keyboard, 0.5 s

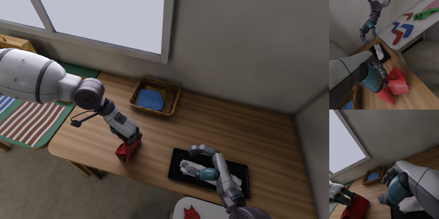R 132 577 194, -75 52 42, 49 0 87, 37, tips 21 29 153, 30 86 155, 6 87 154. L -114 639 290, 0 100 0, -95 0 33, 0, tips 22 -49 151, 30 -69 153, 5 -70 153. Base. Camera 777, 6 81 58, 100 -7 0

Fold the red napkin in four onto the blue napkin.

R> x1 L> a2 r40 w5 x1
